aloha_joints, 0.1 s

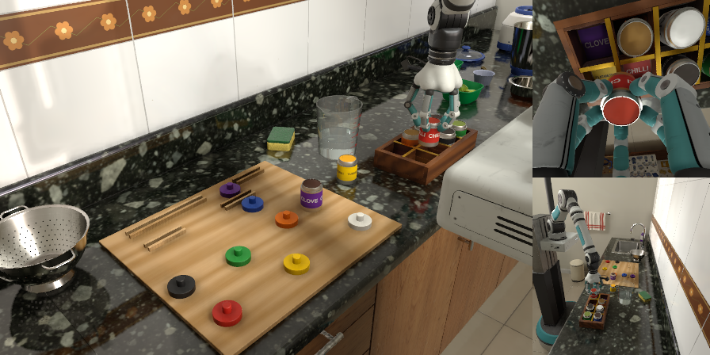R joints 43 44 99 1 37 111, 463 -368 980, 0 1 -100, -90 -43 -1, 42, tips 0 -29 147, 28 -9 147, 17 24 146, -17 23 147, -27 -9 147. Torso joints 842. Base. Camera -30 664 1463, 63 -60 -50, -70 -71 -3
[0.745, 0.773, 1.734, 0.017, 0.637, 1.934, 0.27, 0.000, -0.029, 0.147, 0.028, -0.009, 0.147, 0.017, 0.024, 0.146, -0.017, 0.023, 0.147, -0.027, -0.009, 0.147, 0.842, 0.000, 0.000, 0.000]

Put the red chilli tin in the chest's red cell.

[0.782, 0.818, 1.674, 0.007, 0.650, 1.909, 0.17, 0.000, -0.018, 0.142, 0.012, -0.004, 0.139, 0.008, 0.012, 0.139, -0.007, 0.009, 0.139, -0.012, -0.004, 0.140, 0.843, 0.000, 0.000, 0.000]
